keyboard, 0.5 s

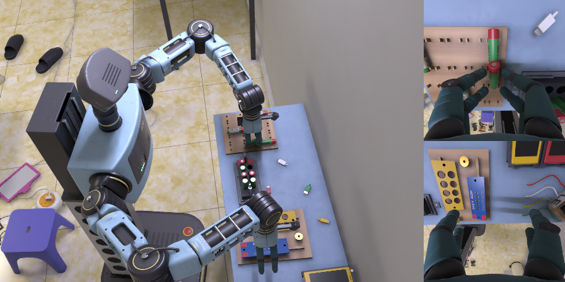R 35 1257 566, 0 100 0, 8 0 -100, 112, tips 19 -66 131, 19 66 131, -19 66 131, -19 -66 131. L 21 1364 1026, 0 100 0, 7 0 -100, 22, tips 19 18 131, 19 -20 130, -19 -18 131, -19 18 131. Base. Camera 1411, -7 80 60, 100 9 0

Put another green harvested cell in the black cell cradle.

L> a1 r2 j1 index 0 -1 1
